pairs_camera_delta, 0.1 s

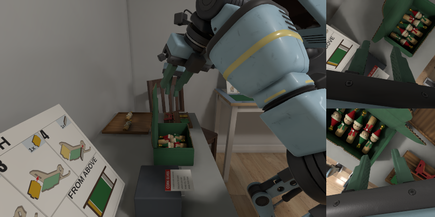R 37 -67 735, -19 96 19, -72 -27 64, 36. L 24 -65 453, -40 62 67, 89 8 45, 36. Base. Camera 396, -2 -94 -33

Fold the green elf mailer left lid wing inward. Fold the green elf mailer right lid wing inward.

R: position x=-15 y=-7 z=+7 rotation rx=+0.2 ry=-8.2 rz=-3.9 | L: position x=-18 y=+10 z=+18 rotation rx=-4.7 ry=+6.1 rz=-0.5 | base forward=+0 left=+0 turn_left=+0.0
